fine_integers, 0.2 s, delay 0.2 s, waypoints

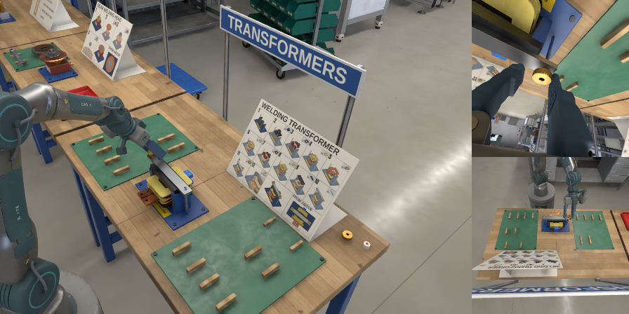R 504 291 137, 51 14 -85, -28 96 -1, 46. Base. Camera 124 -666 929, 48 61 -63, 81 -59 4
50430,29090,13716,-3639,25650,925,4563,0,0,0

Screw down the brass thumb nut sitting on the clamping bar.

49289,29037,13622,-10670,25554,2037,4563,-24,-101,-1
